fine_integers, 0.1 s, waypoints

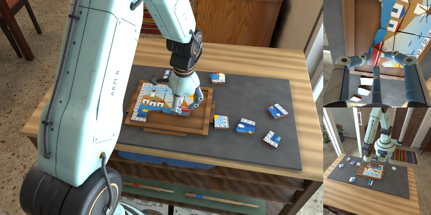R 420 -77 58, 0 1 -100, 97 -24 0, 37, tips 0 -25 145, 25 14 146, -23 11 145. Base. Camera -158 -209 718, 63 22 -75, 28 -96 -5
41964,-7685,5833,-24682,-19363,-39,3667,0,-2516,14499,2497,1358,14590,-2282,1121,14549,0,0,0

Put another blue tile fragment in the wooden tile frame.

42161,-7987,5364,-24253,-19897,-37,2263,0,-2216,14399,1799,1056,14390,-1681,916,14349,-25,27,0
